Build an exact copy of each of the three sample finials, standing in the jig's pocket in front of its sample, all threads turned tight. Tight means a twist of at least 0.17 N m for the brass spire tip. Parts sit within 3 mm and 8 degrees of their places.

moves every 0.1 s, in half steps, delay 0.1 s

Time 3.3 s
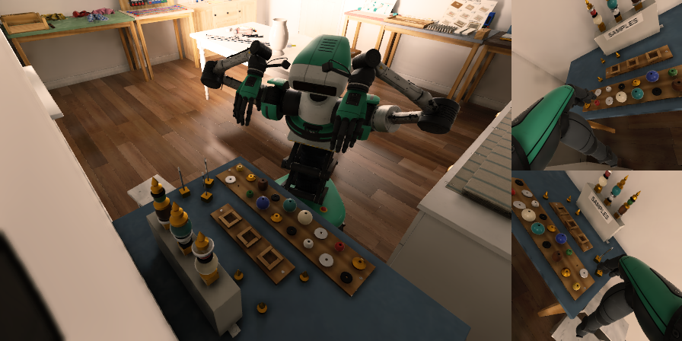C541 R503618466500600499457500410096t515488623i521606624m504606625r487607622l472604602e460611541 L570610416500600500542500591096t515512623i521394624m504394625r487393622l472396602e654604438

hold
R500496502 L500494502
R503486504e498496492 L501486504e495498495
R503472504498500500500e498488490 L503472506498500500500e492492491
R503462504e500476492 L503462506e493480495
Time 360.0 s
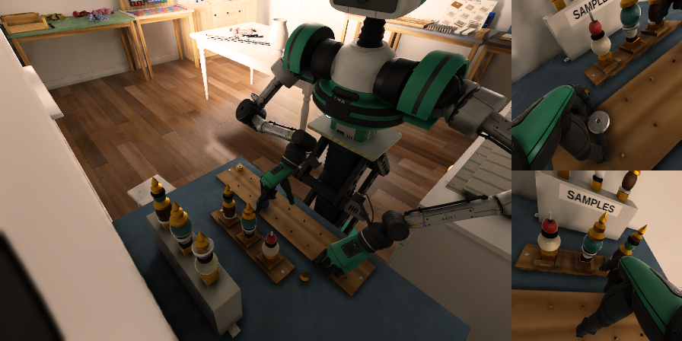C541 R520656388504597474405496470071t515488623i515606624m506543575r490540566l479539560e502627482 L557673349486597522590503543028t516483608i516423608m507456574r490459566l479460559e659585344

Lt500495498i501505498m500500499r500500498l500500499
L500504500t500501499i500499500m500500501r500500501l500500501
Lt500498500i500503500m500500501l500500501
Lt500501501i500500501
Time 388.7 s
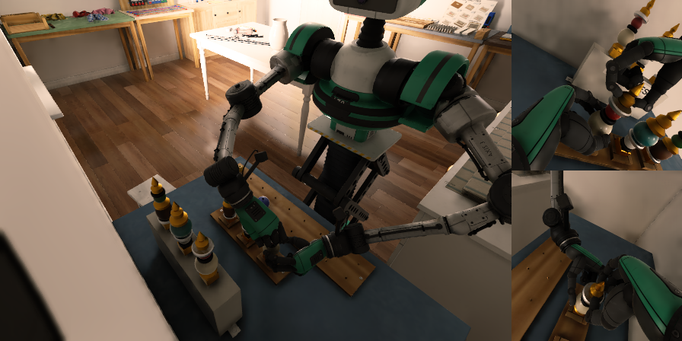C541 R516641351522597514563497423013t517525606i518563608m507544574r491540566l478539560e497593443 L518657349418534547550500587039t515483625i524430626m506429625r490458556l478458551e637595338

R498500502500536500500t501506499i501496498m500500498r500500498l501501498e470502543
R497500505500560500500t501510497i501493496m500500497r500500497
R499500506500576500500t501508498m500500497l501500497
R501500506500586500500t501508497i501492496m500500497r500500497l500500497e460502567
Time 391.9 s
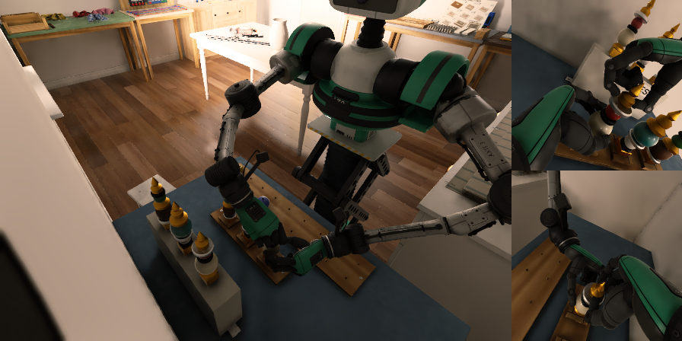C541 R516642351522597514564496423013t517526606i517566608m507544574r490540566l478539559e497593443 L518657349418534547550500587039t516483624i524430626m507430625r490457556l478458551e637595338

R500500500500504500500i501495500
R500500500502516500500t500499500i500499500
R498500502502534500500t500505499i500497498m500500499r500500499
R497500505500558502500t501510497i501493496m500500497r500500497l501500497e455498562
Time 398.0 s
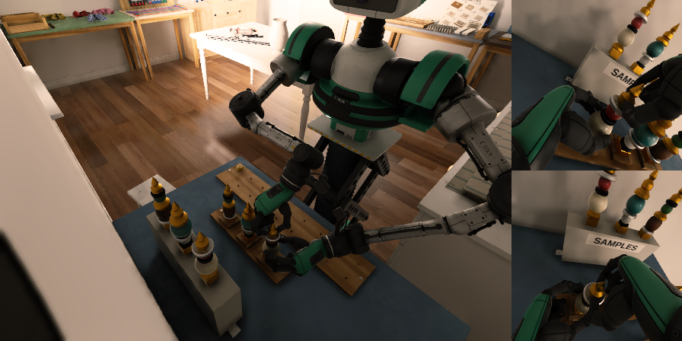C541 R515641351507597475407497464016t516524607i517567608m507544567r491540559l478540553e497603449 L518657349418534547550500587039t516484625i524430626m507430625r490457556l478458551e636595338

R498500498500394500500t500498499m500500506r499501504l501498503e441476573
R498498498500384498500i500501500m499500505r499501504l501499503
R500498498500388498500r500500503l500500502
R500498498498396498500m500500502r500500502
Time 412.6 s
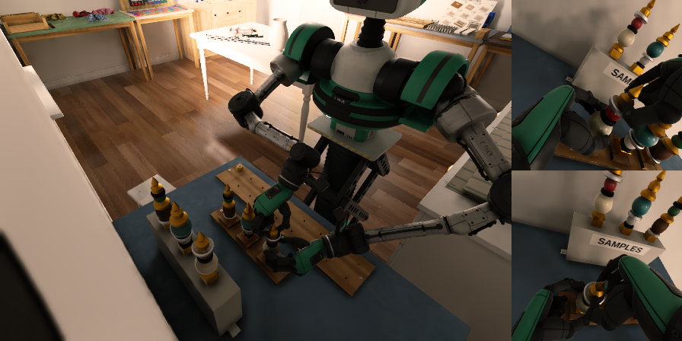C541 R515642351504596473404497473010t517528607i518564608m506543566r490541558l478540553e499604448 L518656349418534547550500587038t515484625i524431625m507430625r490457556l478458551e637595338

R498498502502506502500t500497501i500502500
R498498502502482500500t500497501i500502500
R500498500502456500500t500494500i499507500m500500502r500499502l500500501
R498500498500420500500t500495499m500500505r500499504l500499504e448486559
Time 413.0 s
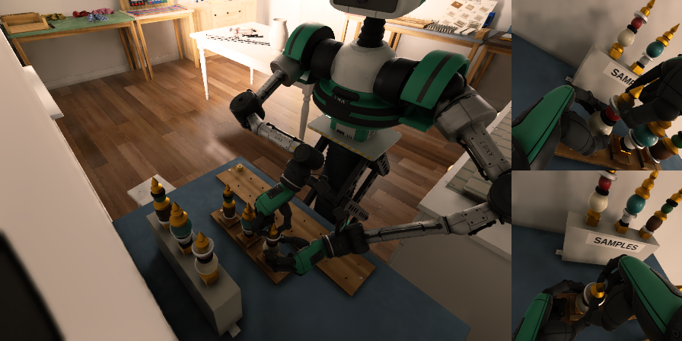C541 R515642351507597475407497464016t517524608i517567608m506543566r490541559l478539554e498604449 L518656349418534547550500587038t515484624i524431625m507430625r490457556l478458551e637595338

R498500498500392500500t500498499m500500506r500499504
R496500501500384500500m500500505r500500504l501500503
R500498498500388498500m500500504r500501503l501500502 Lt503468492i497514496
R499498496498398498500r500500502
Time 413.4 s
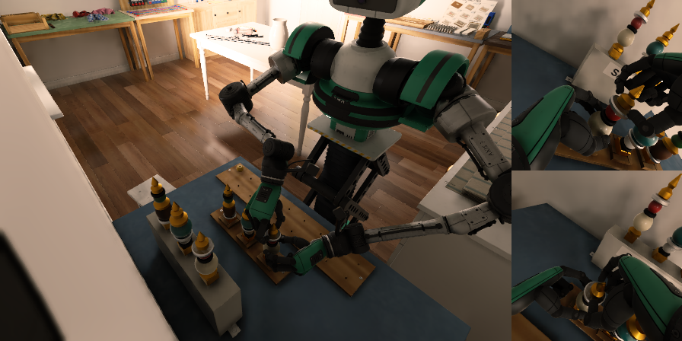C541 R516642352521597487456498410020t517522607i517572608m506543573r490540564l479539558e488600461 L518656349418534547550500587039t515484624i524431625m507430625r490457556l478458551e637595338

R499494494497406496500r500500502l500500502
R497496496497410496500
R499496494498410498500
R501500496498408498500
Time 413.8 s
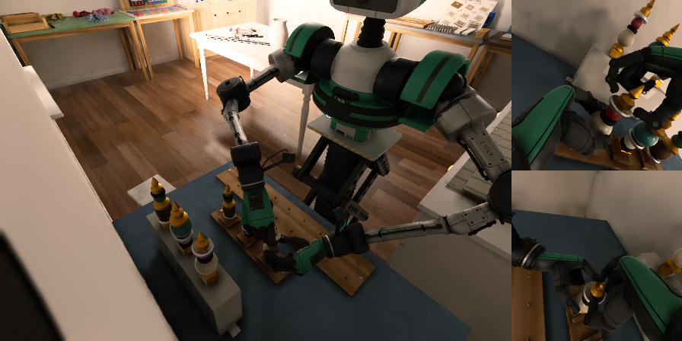C541 R515642351525597503518498402020t517522607i517572608m506543574r490540566l479539560e489597457 L518656349418534547550500587039t515484625i523431625m507430625r490457556l478458551e637595338

R503498495498416498500t500505500i501495500
R504498497498432498500
R502498498500456500500i500495500
R500500500500478500500i500495500
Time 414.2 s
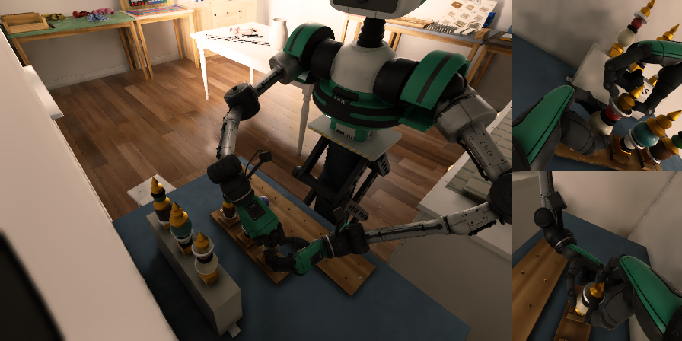C541 R516642351523596514561497421014t517526607i517567608m506543574r490540566l479539560e497596444 L518656349418534547550500587039t515484625i523431625m507430625r490457556l478458551e637595338

R500500500t500497500i501495500
Ri501495500
R500500502500510502500i501494500
R498500502500526500500t500502499i500498499e476504531
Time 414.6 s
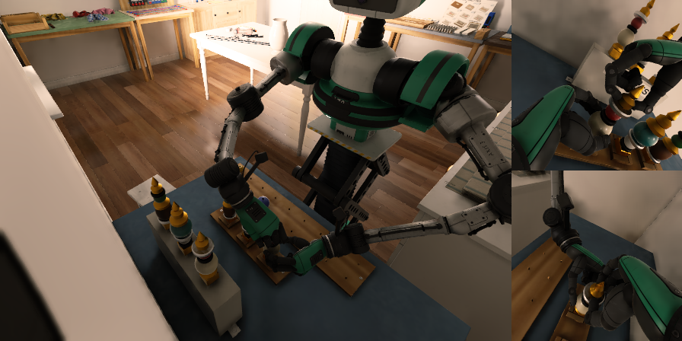C541 R516642351522596514562497422014t517524607i518562608m506543574r490540566l479539560e498595444 L518656349418534547550500587039t515484625i523431625m507430625r490457556l478458551e637595338

R496500503500548500500t501508498i501495497m500500498r500500498l500501498
R497500505500570500500t501512496i502491494m500500497r500500497l501500497
R499500506500584500500t501512496i502489494m500500497l501500497
R502500508500590500500t501512495i502487493m500500497r500500497l501501497
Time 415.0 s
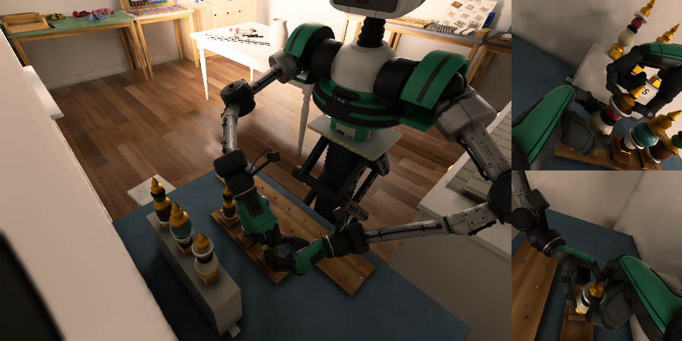C541 R515642351526597504524497403010t517528606i519562608m506543572r490540564l479539557e490597456 L518656349418534547550500587039t515484625i523431625m507430625r490457556l478458551e637595338

R503500506500590500500m500500497r500500497l501500497e478502543
R505500503500590498500i502487494m500500497l500500498
R503500504500594500500m500500497r500500497l500500498
R503500504500602500500
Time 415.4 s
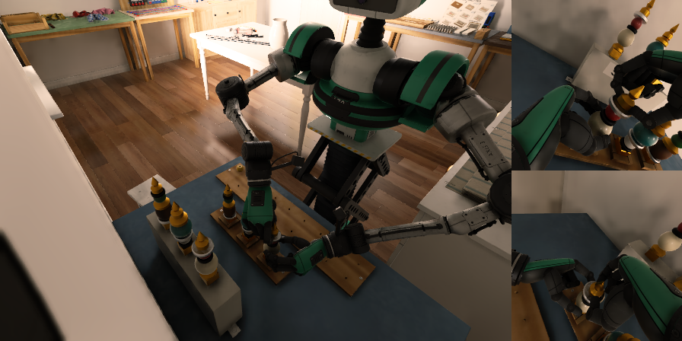C541 R515642351523597487462497408008t517529607i518562608m507543568r491540560l479539554e487598462 L518656349418534547550500587039t515484625i523431625m507430625r490457556l478458551e637595338

R502500502502612500500m500500497r500501497l500501498
R502500502502620500500t502510496m500500497e555526428
R504500499502606502500t501505498i501494498m500500499r500500499
R504500501501576504500t500500499i500499500m500500502r500499501l500499501
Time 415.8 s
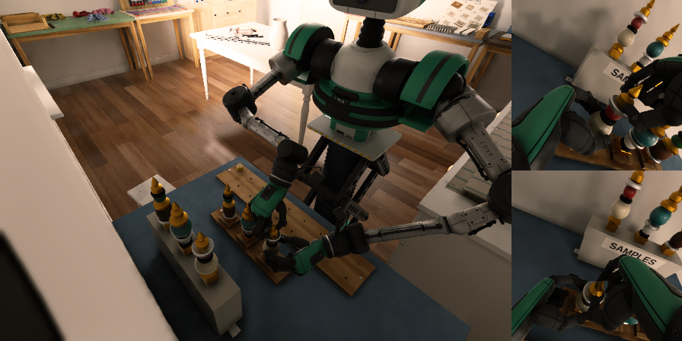C541 R515642351509596474409497459009t517529607i518562608m507543565r491541558l479540552e496603451 L518656349418534547550500587039t515484625i523430625m507430625r490457556l478458551e637595338

R502500502502544502500t500499500i500501500
R500498502t500498500i500501499
R498498500502494500500t500497500i500501499r500500501
R500498500500474502500t500496499i500503499
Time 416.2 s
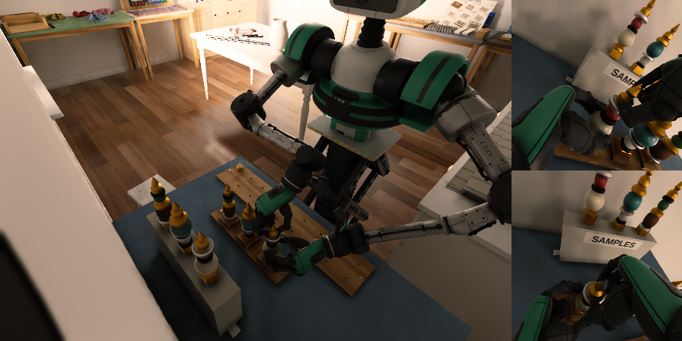C541 R515642351504596473403497475012t517527607i517565608m507543567r491540559l479539553e500604447 L518656349418534547550500587039t516484625i523430625m507430625r490457556l478458551e637595338

R498500500502442500500t499492500i499508499m500500503r500500503l500500502e459486543
R498500500502406500500t500494500i499507500m500500505r499500503
R496498501500388500500t500499500m500500505r499501503l500501504e441472573
R498498500498386498500i500501500m500500504r500501504l500500503
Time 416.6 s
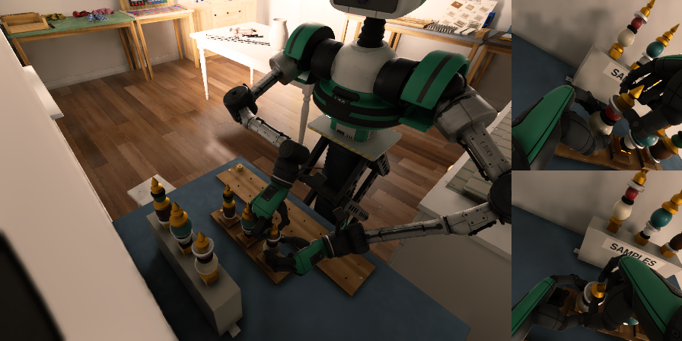C541 R515642351516597481431497428022t516520607i517572608m507543572r490540562l478539556e491601457 L518656349418534547550500587039t515484625i523430625m507430625r490457556l478458551e637595338

R500498498498392498500r500501503l500500503
R499496494498402498500r500500502
R499494494498410498500r500500501e494474489
R499494494497412496500l501500501 Lt501468491i499514496
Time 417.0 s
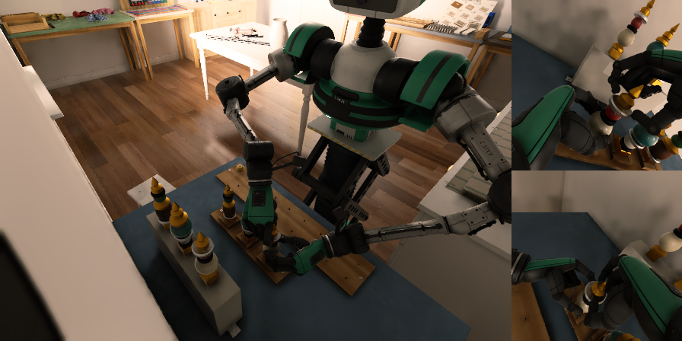C541 R516642351525597496493498400020t516522607i517572608m506543574r490540565l478539559e487595460 L518656349418534547550500587039t515484625i523430625m507430625r490457556l478458551e637595338

R497496494500410498500r500500501
R501498496500408498500
R503498495498420498500e543490428
R506498497498440498500
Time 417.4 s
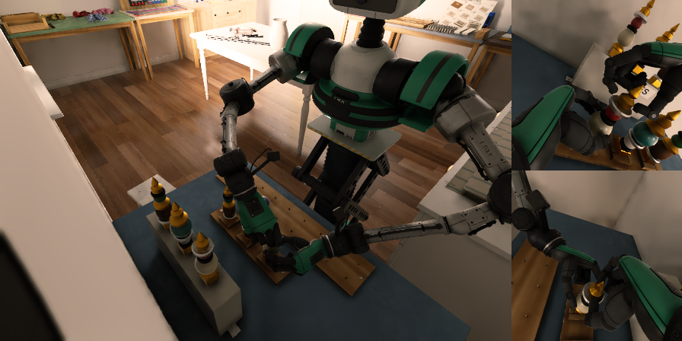C541 R516642351524596511550497414020t516522607i517572608m506543574r490540566l479539559e493595449 L518656349418534547550500587039t515484625i524431625m507430625r490457556l478458551e637595338

R502498500498464500500
R500498502500484500500
hold
hold
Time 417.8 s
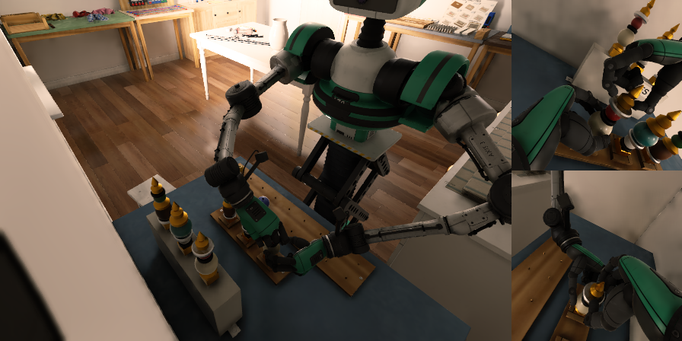C541 R516642351522596514564497423020t516522607i517572608m506543574r490540566l479539559e497593443 L518656349418534547550500587039t515484625i524431625m507430625r490457556l478458551e637595338

hold
R502502500t501504500i501496500
R502504500t501505500i501495500
hold
Ri500495500
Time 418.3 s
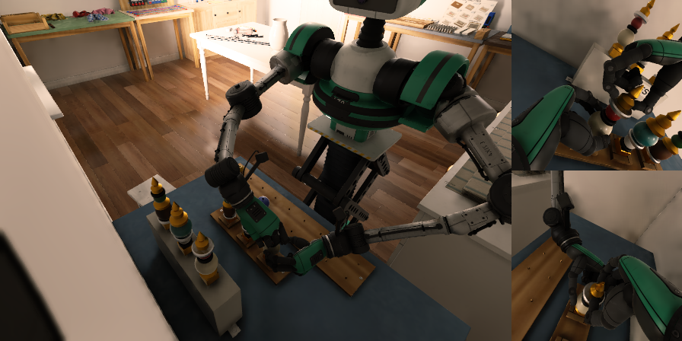C541 R516642351522596514564497423014t517526607i518567608m506543574r490540566l479539559e497594443 L518656349418534547550500587039t515484625i524431625m507430625r490457556l478458551e637595338

R500500500500502500500t500497500i500495500
R500500500500504500500i500495500
R500500500500518500500i501495500
R498500502500536500500t500500499i500499500
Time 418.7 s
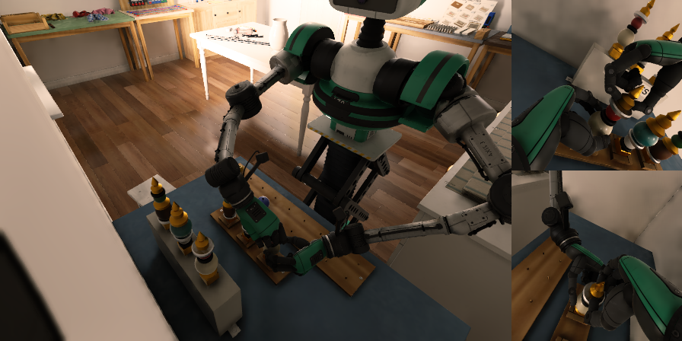C541 R516642351523596513560497420014t517524607i518562608m507543574r490540566l479539559e496594445 L518656349418534547550500587039t515484625i524431625m507430625r490457556l478458551e637595338

R497500505500560500500t500506499i501496498m500500499r500500499l500500499e455500564
R497500507500576500500t500510497i501493496m500500497r500500497l500500497
R499498506500586500500t501513496i502489494e462498565
R501500506500586500500t501510496m500500497r500500497e477516551
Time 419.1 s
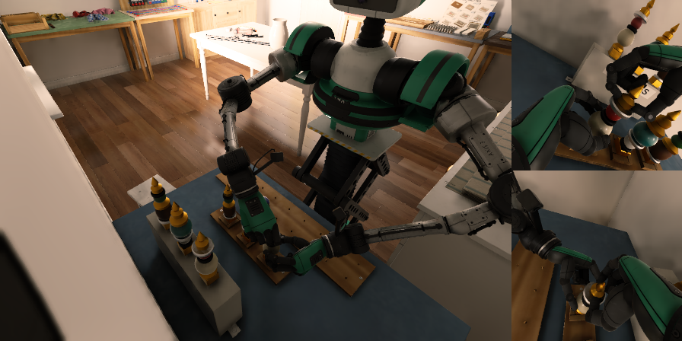C541 R515642351526597502516497401010t517528606i518562607m507543571r490540564l479539557e488594457 L518656349418534547550500587039t515484625i524431625m507430625r490457556l478458551e636595338

R503500504500586500500t502512496i503487494m500500497r500500497l501501498
R503500504500590500500m500500497l501501498
R503500504500598500500i502487494m500500497r500500497l500501498
R503500504500606500500m500500497r500500497l500500498
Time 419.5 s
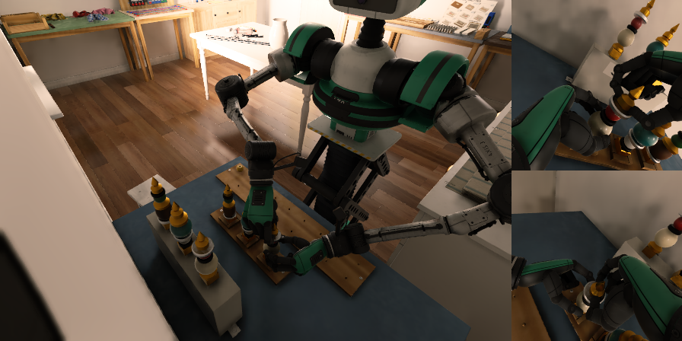C541 R515642352522597486455497411009t517529607i520562608m507543568r490540561l479540555e487597461 L518656349418534547550500587039t515484624i524431625m507430625r490457556l478458551e637595338

R502500502500614500500 Lt503468492i498513497
R502500500502616502500t501508497i501490495m500500498l500500499e560524423
R502500500502594502500t500503499i501496499m500500501r500500501
R502500502502564502500t500499500i501500500l500500501
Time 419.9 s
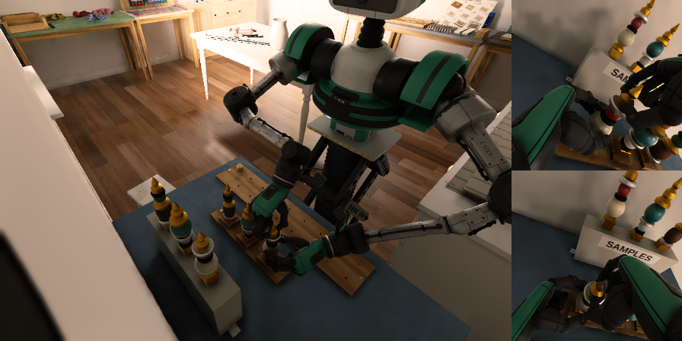C541 R515642351507596474407497464009t517529607i519563609m507543565r490540559l479540553e497603450 L518656349418534547550500587039t515484625i524430625m507430625r490457556l478458551e637595338

R500500502502534502500t500498500i501501500
R500498502502510502500t500498499i500501499
R500498500502486502500t500497499i500502499
R500498500502462500500t499494501i499506499m500500501r500500501l500500501
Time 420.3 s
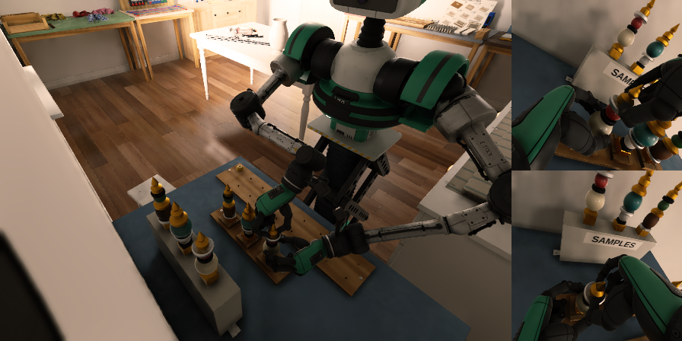C541 R515642351504596474404497474013t517527606i519565608m507543567r490540560l479540554e499603447 L518657349418534547550500587039t515484625i524430625m507430625r490457556l478458551e637595338

R498500500500426500500t499493500i498508499m500500504r500500502l501499502e450482555
R498500500500396498500t500497500i498505500m500500505l500499504
R496498501500386498500m500500505r500500502l500499504
R498498498500388498500r500500502l500500502
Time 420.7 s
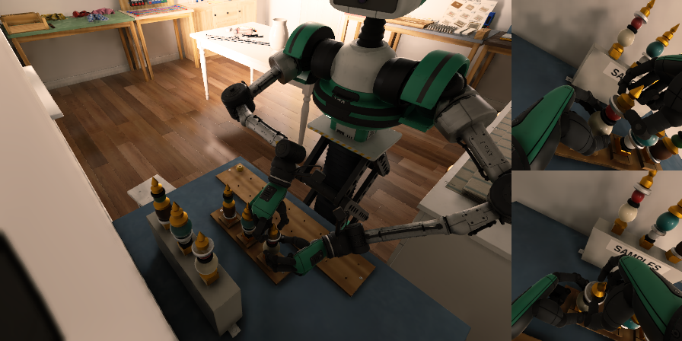C541 R516642351518597482436498423021t516521607i517572608m507543572r490540562l478539558e490599458 L518656349418534547550500587039t515484625i524430625m507430625r490457556l478458551e637595338

R499498496498396498500m500500502l500500502e474468523
R499498496498406498500t500501500r500500502
R497496496498412498500r500500502e499478484
R499496494498412498500
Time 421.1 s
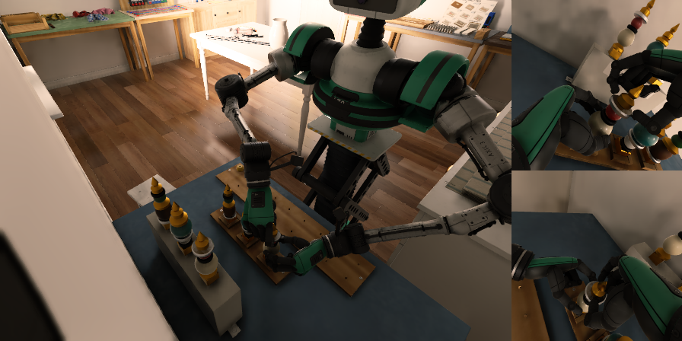C541 R516643351525597498498498400020t517522607i517572608m507543574r491540565l478539560e487594460 L518656349418534547550500587039t515484625i524430625m507430625r490457556l478458551e637595338

R499496494498412498500r500500501
R503500495499414496500t501502500i500497500e542498431
R504500497498428498500t501505500i500495500
R504498497498446498500i500495500
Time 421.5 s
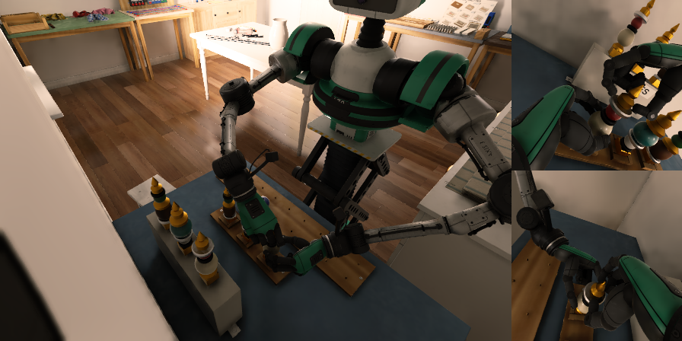C541 R516642351524596511553497415017t517524607i517569608m507543574r491540565l478539560e494593448 L518657349418534547550500587039t515484625i524430625m507430625r490457556l478458551e637595338

R502500500500470500500i500495500
Rt500498500i501495500
Rt499497500i501495500
R500500500500504500500i501495500
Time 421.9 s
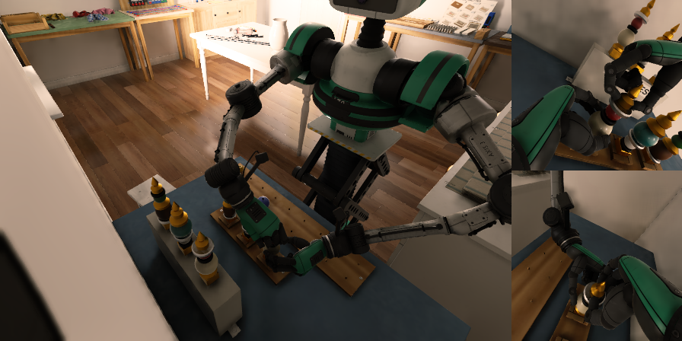C541 R516642351522596514564497423013t517525607i518563608m507543574r491540565l478539560e497593443 L518656349418534547550500587039t515484625i524430625m507430625r490457556l478458551e637595338

R500500502500518500500t499500500i500499500
R498500502500536500500t500505498i500496497m500500499l501500499
R497500505500560500500t501510497i501493495m500500497r500500497l501500497
R497500507500578500500t501512496i502489494e451490571
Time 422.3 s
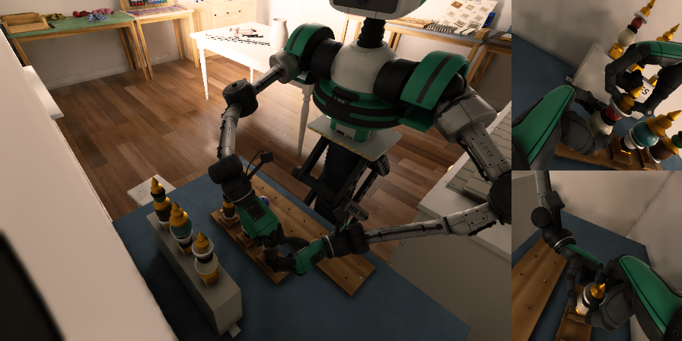C541 R516642351525596509544497410011t517527606i518562607m507543573r491540565l479539559e492594450 L518657349418534547550500587039t515484625i524430626m507430625r490457556l478458551e637595338

R499500506500586500500m500500497e458484565
R503500506500586500500t502511496i503487494m500500497r500500497l501500498e477508551
R505500505500586500500m500500497l501500498e501546535
R503500504500590500500i502487494m500500497r499500497l500500498e514558518
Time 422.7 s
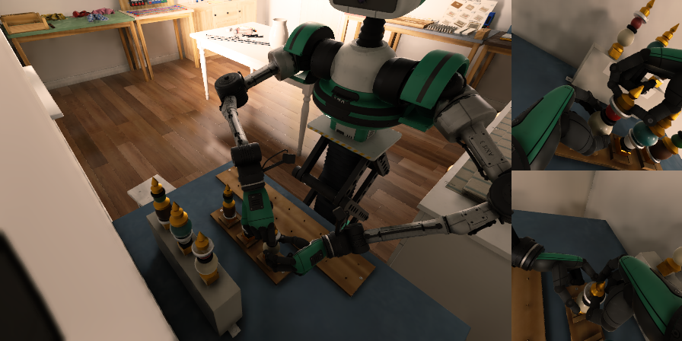C541 R516642351525597494487497401009t517529606i520563608m507543569r491540561l479539556e487596461 L518656349418534547550500587039t515484625i524430625m507430625r490457556l478458551e637595338

R500500502500598500500m500500497r499500497l500500498
R502502502500606500500
R502502502502616500500m500500497r500501498l500501498e544524443
R504500501502616502500t501507497i501489495e556512422
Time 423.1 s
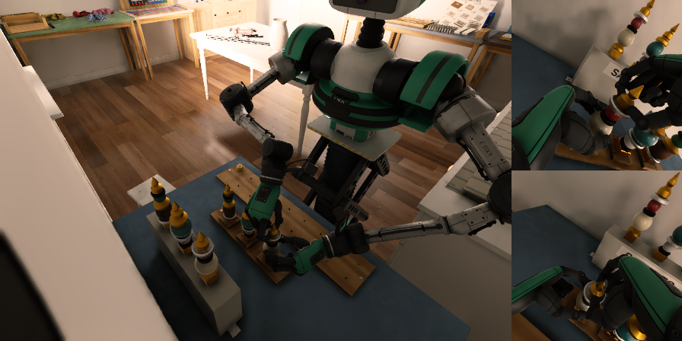C541 R515642351516596478425497434009t517529607i518563608m507543565r490540558l479540553e492604457 L518656349418534547550500587039t515484625i524430625m507430625r490457556l478458551e637595338

R502500502502594502500t500502499i500496499m500500501r500501500l501500500
R502500502502564502500t500499500i501500500r500499501l500499501
R500500502502534502500t500498500i501501500
R500498502502510502500t500498499i501501499
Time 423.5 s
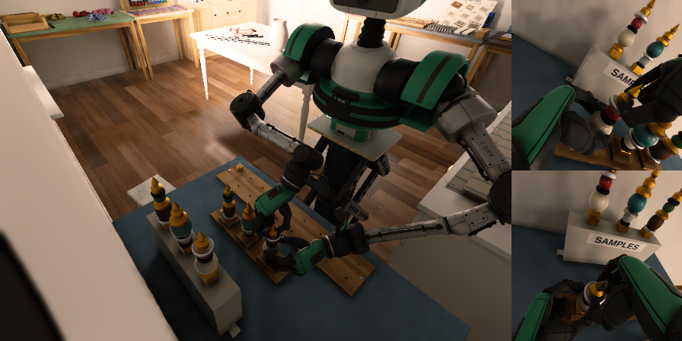C541 R515642351503596473403497477011t517528607i518564609m507543566r490540559l478539554e501605447 L518656349418534547550500587039t515484625i524430626m507430625r490457556l478458551e637595338

R500498500502486500500t500497499i500502499
R500498500502462500500t500494501i499507499m500500501r500500501l501500501e472490526
R498500500500428500500t499494500i498508499m500500504r500500504l500500503
R498500500500398500500t500497500i499505500m500500506r500500503
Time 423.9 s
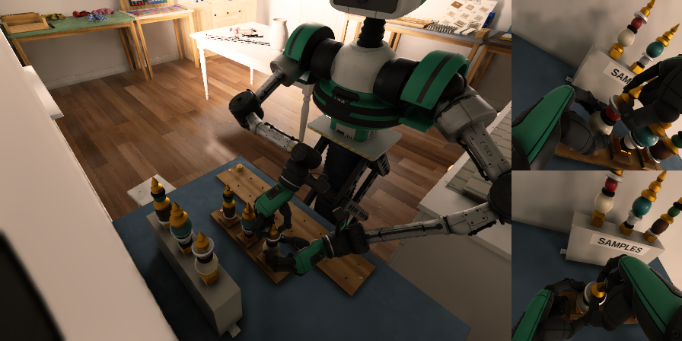C541 R516642351509597476411497454020t516522607i518570608m507543568r490539560l479539555e496604452 L518656349418534547550500587039t515484625i524430626m507430625r490457556l478458551e637595338

R496500501500384500500t500500499i499501500m500500506l500500503e444472568
R498498498500386498500r500500502
R497498496498396498500r500500502l501500502
R499496494498404498500r500500502
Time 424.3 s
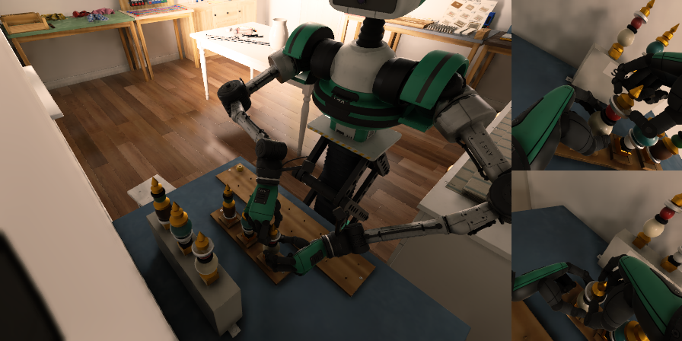C541 R516643351523597490469498405020t516522606i517572608m507543573r490539563l478539558e488598461 L518656349418534547550500587039t515484625i524430626m507430625r490457556l478458551e637595338

R497496496498410498500m500500501r500500502l500500502
R499496496498410498500l500500501
R499498496500408498500r500501501
R503498495499412496500r500501501
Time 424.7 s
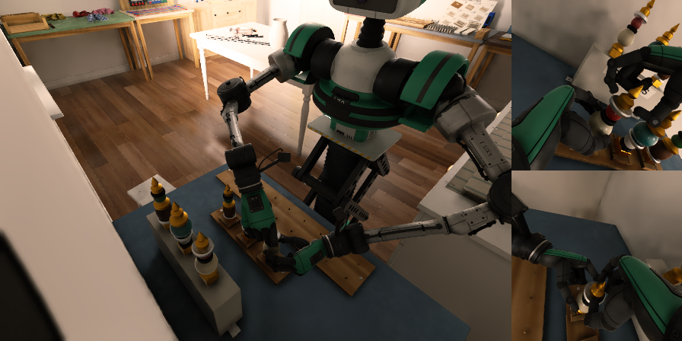C541 R515642351525597506530498405020t516522606i517572608m507543574r490539565l478539559e491597454 L518656349418534547549500587039t515484625i524430626m507430625r490457556l478458551e637595338

R503498495498428498500
R504498497498450498500
R502498500500474500500
R500498502500492500500
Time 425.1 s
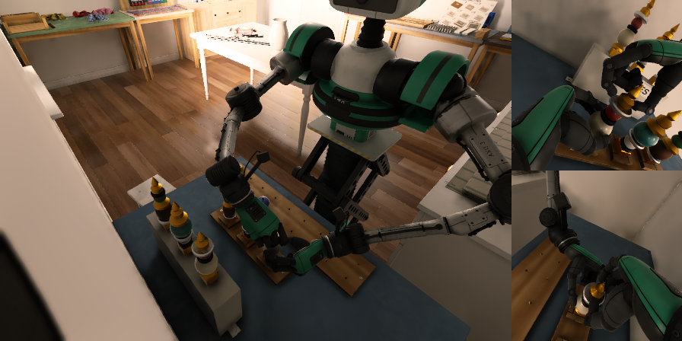C541 R516642351523596514564496423020t516522606i517572608m507543574r490540566l479539559e498595443 L518656349418534547550500587039t515484625i524430626m507430625r490457556l478458551e637595338

hold
hold
R500502500t500501500i500499500
Rt501505500i501495500
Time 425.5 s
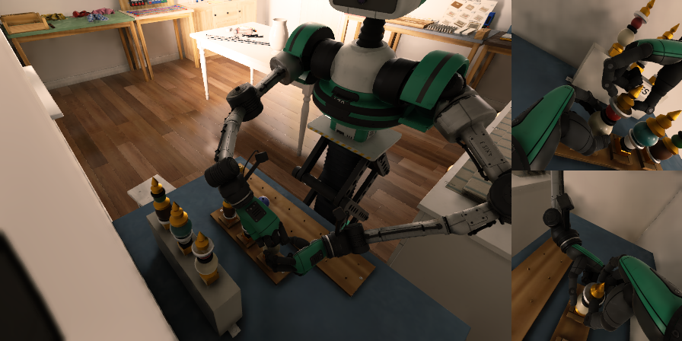C541 R516642351522596514564496423020t516522606i517571608m507543574r490540566l479539559e498595443 L518656349418534547550500587039t515484625i524430626m507430625r490457556l478458551e637595338

R500502500
Ri501495500
Rt500502500i500495500
R500500500500504500500t499497500i500495500
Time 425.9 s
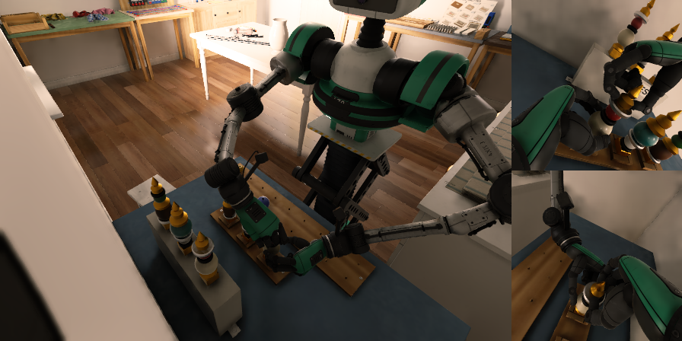C541 R516642351522596514564497423012t517527606i518565608m507543574r490540566l479539559e498595443 L518656349418534547550500587039t515484625i524430626m507430625r490457556l478458551e637595338

R500500502500518500500i500495500
R498500502500536500500t500501499i500498499
R497500505500560502500t501508498i501495497m500500498r500500498l500500498e456506566
R497500507500580500500t501513497i502491495m500500497r500500497l501500497
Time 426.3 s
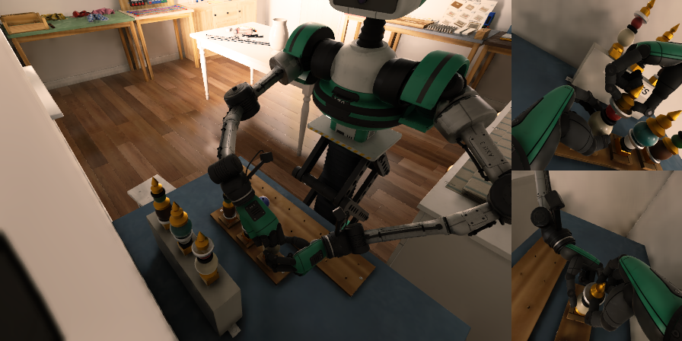C541 R516643351524597509544497410011t517526606i518562607m507543574r490540566l478539559e493597451 L518657349418534547550500587039t516484625i524430626m507430625r490457556l478458551e637595338

R500500508500590500500t501512496i502490494m500500497
R503500506500590498500t501512496i502487494m500500497r500500497l501501497e475502552
R505500503500588500500m500500497r500500497
R505500503500592500500m500500497l500500498
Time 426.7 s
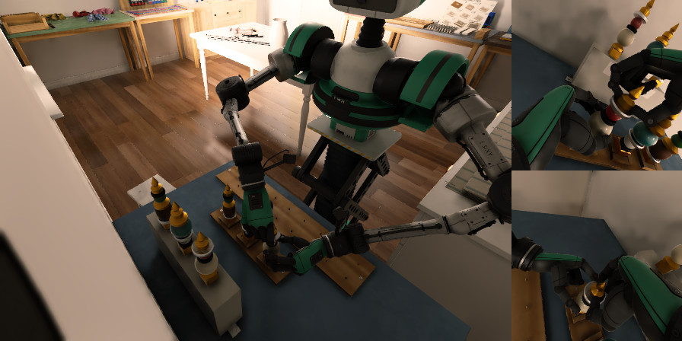C541 R515642351525597493484497401009t517529606i518563608m507543570r490540562l479540555e487597461 L518656349418534547550500587039t515484625i524430626m507430625r490457556l478458551e637595338

R503502504500600500500m500500497r500500497l500500498
R501502504500608500500
R500502502502618500500m500500497r500501497l500501498
R502500500502614500500t501507497i502491496m500500498r500500499l500500499e560522423
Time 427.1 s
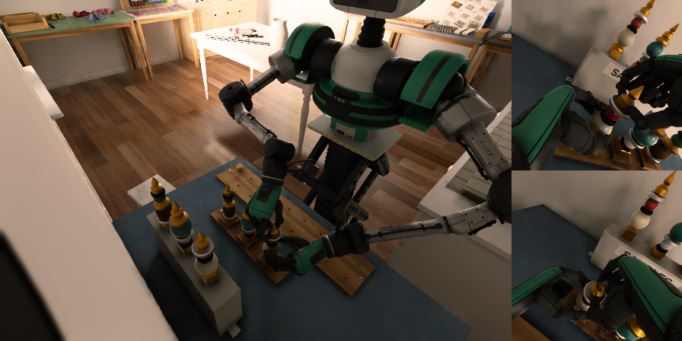C541 R515642352515596478422497437009t517529607i518563608m507543567r491540559l479540553e492603456 L518656349418534547550500587039t515484625i524430626m507430625r490457556l478458551e637595338

R502500500502590502500t500502499i500498499m500500501r500500501l500500501
R502500502502558502500t500499500i500501500
R500498502502528502500t500498500i500501500
R498498502502504502500t500497500i500501500
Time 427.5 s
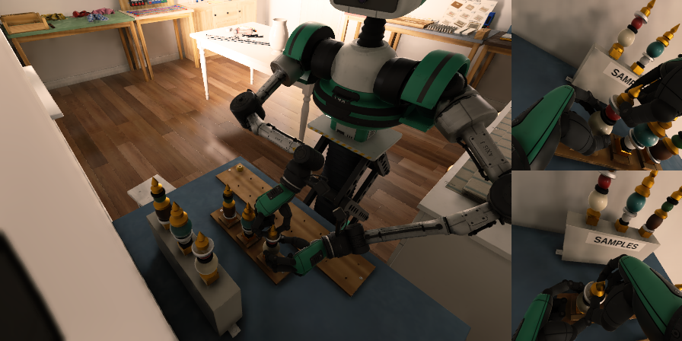C541 R515642351503596473403497477011t516528607i517565608m507543567r491540560l479540554e501605447 L518657349418534547550500587039t516484625i524430626m507430625r490457556l478458551e636595338

R498498500502482502500t500497500i500502500
R500500500500456500500t500493499i499507499m500500502r500500502l500500501
R500500500500420500500t500494500m500500504r500500503l500499503e446484559
R498500500500394500500t500497500m500500505r500500504l500499504
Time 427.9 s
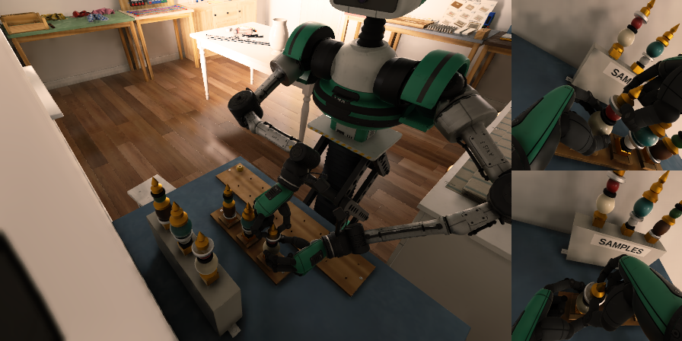C541 R515642351510597476413497450020t516522606i517571608m507543569r491540561l478540555e495603453 L518657349418534547550500587039t516484625i524430626m507430625r490457556l478458551e637595338

R496498501500384498500t500501500i500501500r499501503l500499504
R498498498500388498500m500500503r500500502l500500502
R499496496498398498500r500500502l501500502
R501496496498408498500e487468496
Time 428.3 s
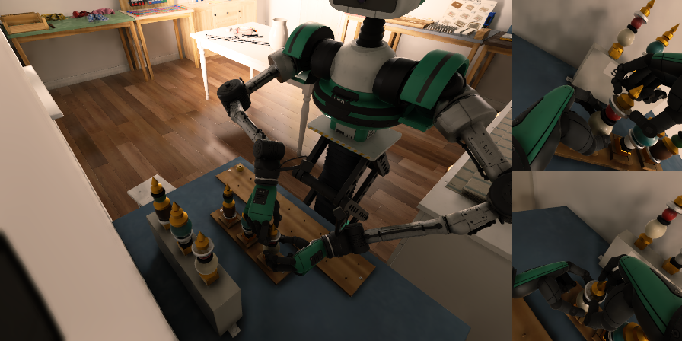C541 R516643351523597491472498404020t516522606i517572608m507543574r490540565l478539559e487598461 L518657349418534547550500587039t516484625i524430626m507430625r490457556l478458551e637595338

R499496496497412496500
R497496494498412498500
R499498494500408498500e535498438
R503500495500414498500t501504500i501496500
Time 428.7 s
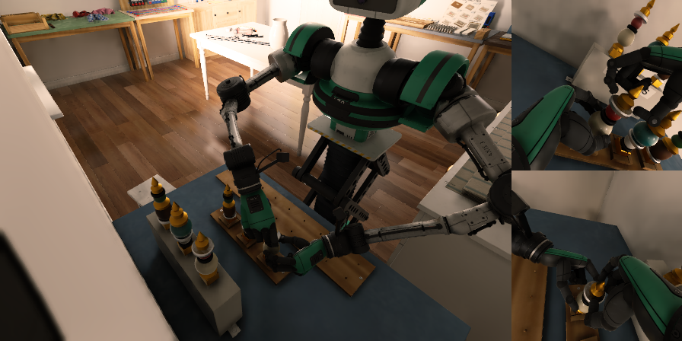C541 R515642351525597506532498405020t517522606i517572608m507543574r490540566l479539560e490595454 L518657349418534547550500587039t516484625i524430626m507430625r490457556l478458551e637595338

R506498497498432498500i501495500
R504500499498454498500i500495500
R500500500500476500500t500502500i500495500
Rt500502500i500495500
